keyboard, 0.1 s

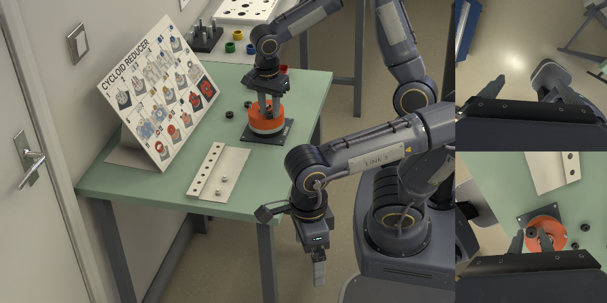R 18 1087 1586, 0 100 0, -83 0 56, 31. L 69 986 928, 0 100 0, -19 0 98, 110. Base. Camera 1186, -6 61 79, 100 9 0

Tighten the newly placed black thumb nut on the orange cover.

R> a1 q11
